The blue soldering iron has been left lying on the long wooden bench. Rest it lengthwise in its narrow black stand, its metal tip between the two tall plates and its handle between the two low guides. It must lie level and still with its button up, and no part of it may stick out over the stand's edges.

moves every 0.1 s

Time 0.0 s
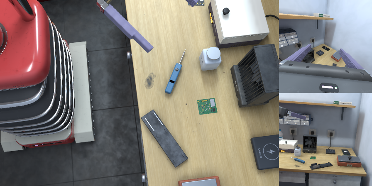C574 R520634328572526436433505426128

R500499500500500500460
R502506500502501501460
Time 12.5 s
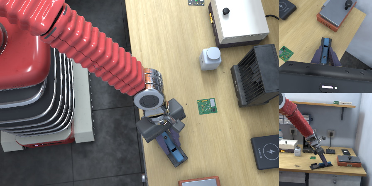C574 R528728275528587460418501443031

hold
R500495501500500500540
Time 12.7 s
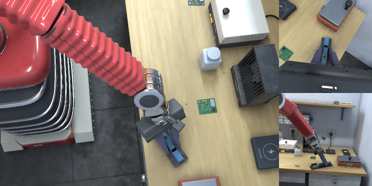C574 R528728275528587460418501443031

R499485501500500500540
R498474502500500500535
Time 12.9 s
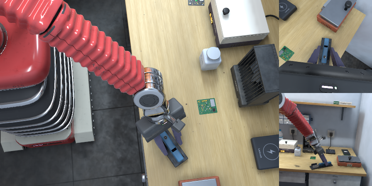C574 R527725275528587460417501444049

R497466504
R495463507
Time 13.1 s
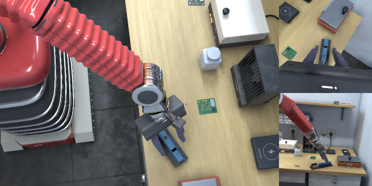C574 R527721276528587460417501444062

R494462509
R493463510
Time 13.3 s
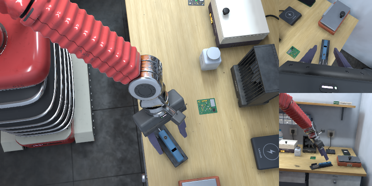C574 R526711278528587460418501443075

R493464511
R493466510
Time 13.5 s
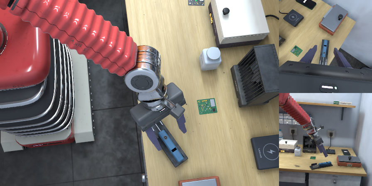C574 R524704280529587460418501443075

R495473508
R496481506
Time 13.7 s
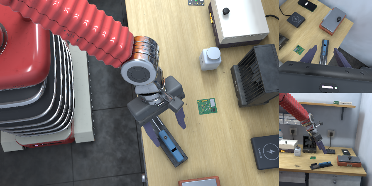C574 R523698282528587460418501443075

hold
hold
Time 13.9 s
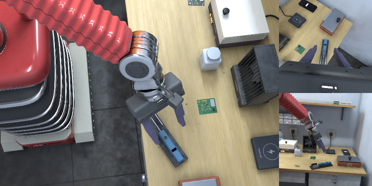C574 R522696282528587460418501443075

R500499500
hold
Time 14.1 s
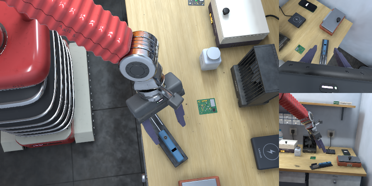C574 R522696282528587460418501443075

hold
hold
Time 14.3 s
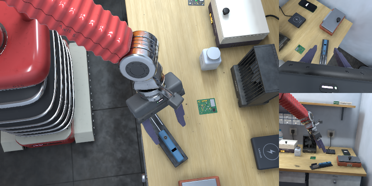C574 R522696282528587460417501443075

hold
hold
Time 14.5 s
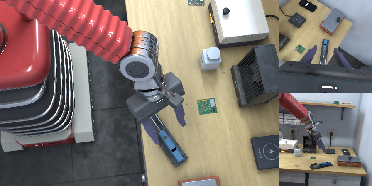C574 R522696282528587460417501443075

hold
hold
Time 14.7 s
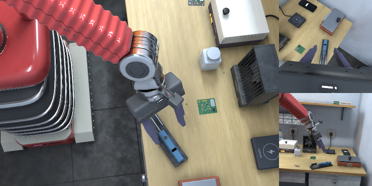C574 R522696282528587460417501444075

hold
hold
R500499500
done
